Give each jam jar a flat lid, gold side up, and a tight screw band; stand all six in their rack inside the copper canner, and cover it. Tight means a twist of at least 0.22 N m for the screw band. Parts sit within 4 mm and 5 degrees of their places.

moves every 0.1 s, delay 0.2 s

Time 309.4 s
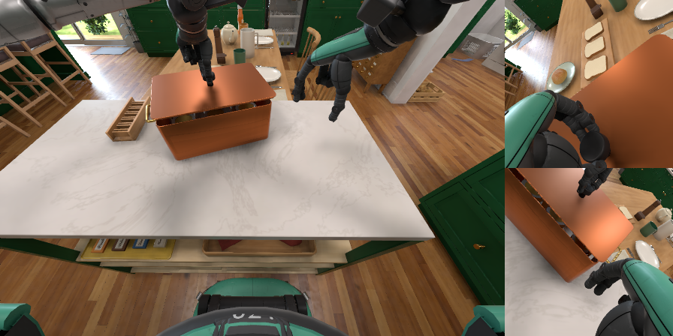C552 R533550327500600500444501583076t515501624i523592625m506592625r490541566l478539559e615523261 L467557374500600500533500405027t515475624i524432625m507434625r490457556l478459551e415517290 E500543

L497504502
L497506503499499500500
L497506502
L499506501
L499507500
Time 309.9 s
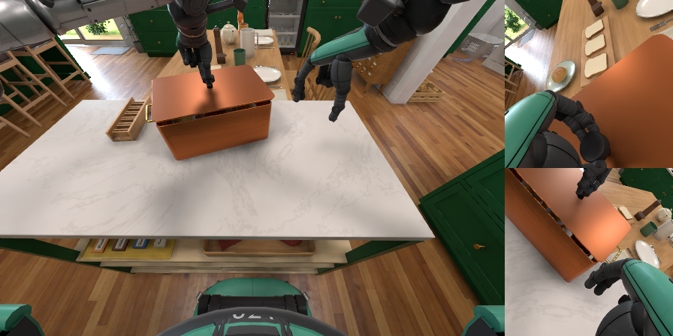C552 R533550327500600500444501583076t515501624i523592625m506592625r490541566l478539559e615523261 L466560375500600499534499406027t515475624i524432625m507434625r490457556l478459551e415519290 E500543

L500506499
L500504498
hold
L500498499
hold
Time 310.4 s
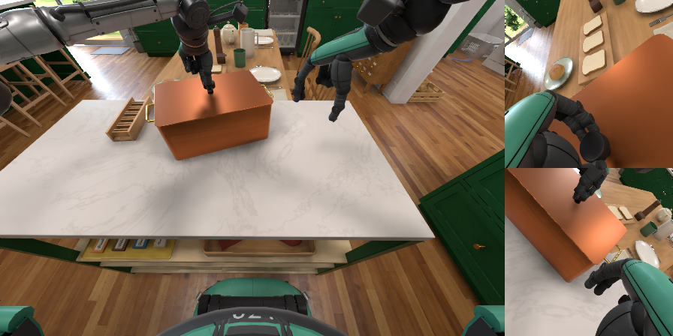C552 R533550327500600500444501583076t515501624i523592625m506592625r490541566l478539559e615523261 L466564375500600500534500406027t515475624i524432625m507434625r490457556l478459551e414520290 E500543

hold
L500499499t502482495i498510497m500508497
Lt501500500i500501500m500501500
L500498499t500501500i500499500m500499500
Lt500501500i500499500m500499500
Lt500501500i500498500m500498500
Lt500502500i500498500m500498500
Lt500507500i500492500m500491500r500500503l500501503
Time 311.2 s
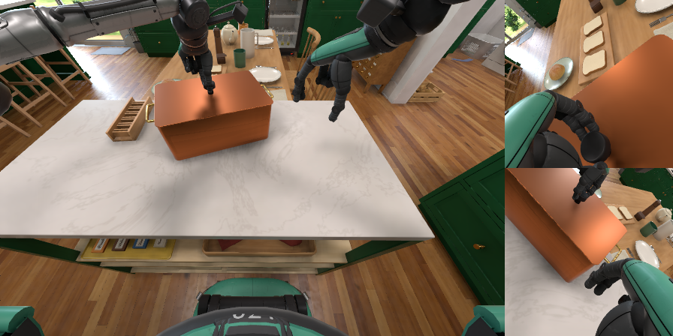C552 R533550327500600500444500583076t515501624i523592625m506592625r490541566l478539559e615523262 L466564375500600500534500406033t516478624i525429626m507431626r490457556l478459551e414520290 E500543

Lt500510500i499489500m500488500r500501504
L500500500t500508500i499493500m500491500r500502507l501502506
Lt500504500l500501504
Lr499499503l500500502
L500493499r500500502l500500502
L498478498t500499500r500500502l501501502
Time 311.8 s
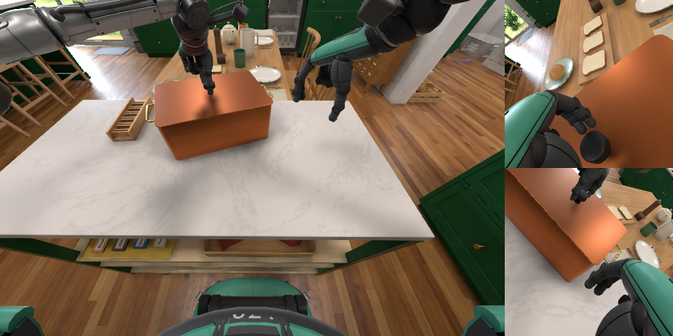C552 R533550327500600500444500583076t515501624i523592625m506592625r490541566l478539559e615523262 L466564375500600500534500406053t515487625i524419626m507420626r490459563l478460557e414520290 E500543

L491465493r500501503l501501503e494485494
L478461484r500501501e480484486
L468463476r500501501e471486480
L463466472e467489476
L465471474
